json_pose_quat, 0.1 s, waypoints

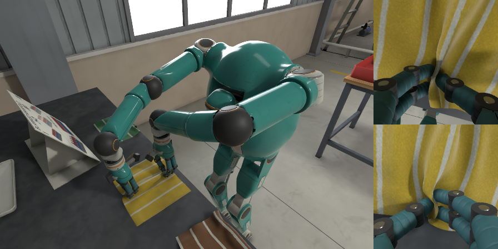R 567 -6 869, -9 3 -100, -25 97 5, 0, tips 0 -11 145, 12 5 147, -12 5 147. L 414 -11 868, 6 5 -100, 27 -96 -3, 0, tips 0 8 146, 12 -9 148, -12 -10 146. Base. Camera 667 528 1513, -45 -67 -59, -81 58 -4
{"right": {"position": [0.567, -0.006, 0.869], "rotation": [0.045, 0.129, -0.990, -0.019], "gripper": 0.000, "thumb": [0.000, -0.011, 0.145], "index": [0.012, 0.005, 0.147], "middle": [-0.012, 0.005, 0.147]}, "left": {"position": [0.414, -0.011, 0.868], "rotation": [0.021, -0.990, -0.135, -0.031], "gripper": 0.000, "thumb": [0.000, 0.008, 0.146], "index": [0.012, -0.009, 0.148], "middle": [-0.012, -0.010, 0.146]}, "base": [0.000, 0.000, 0.000]}

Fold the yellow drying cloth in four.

{"right": {"position": [0.567, -0.007, 0.869], "rotation": [0.049, 0.133, -0.990, -0.018], "thumb": [0.000, 0.018, 0.128], "index": [0.012, -0.018, 0.133], "middle": [-0.012, -0.019, 0.133]}, "left": {"position": [0.415, -0.011, 0.869], "rotation": [0.020, -0.990, -0.135, -0.030], "thumb": [0.000, -0.022, 0.127], "index": [0.012, 0.016, 0.134], "middle": [-0.012, 0.010, 0.135]}}
